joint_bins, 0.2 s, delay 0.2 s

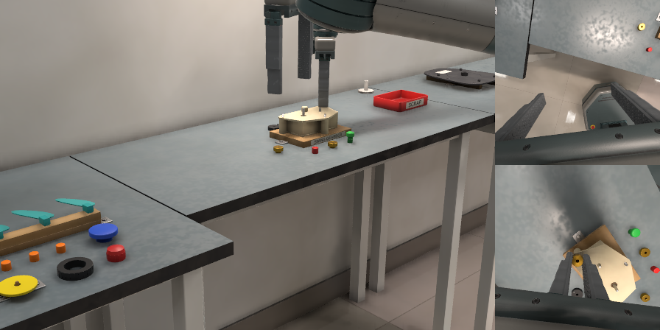R joints 93 36 -93 90 -88 88 -147, 662 -208 72, 0 0 -100, -36 93 0, 20. L joints 107 47 -88 107 105 -101 62, 559 259 230, 0 0 -100, 0 -100 0, 128. Torso joints 553. Camera 91 1384 491, 42 -85 -33, -90 -44 -1

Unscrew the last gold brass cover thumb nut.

128 128 128 128 128 128 128 0 128 128 128 128 128 128 128 255 128
